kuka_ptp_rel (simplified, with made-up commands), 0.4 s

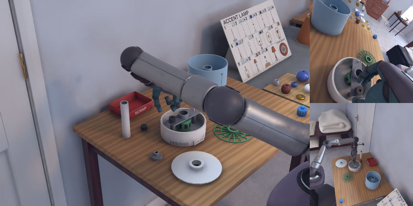R joints -50 60 -70 55 20 106 110, 575 120 126, 2 0 -100, -44 -90 0, 30, tips 15 24 124, 23 70 126, 6 69 125, -10 40 66, -22 39 60. Torso joints 487. Base. Camera -273 967 867, 63 -59 -52, -69 -72 -2

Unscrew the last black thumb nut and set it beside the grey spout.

PTP_REL {A1 1.20, A2 0.38, A3 0.25, A4 -0.03, A5 2.28, A6 3.34, A7 5.96}
GRIP(30.1)
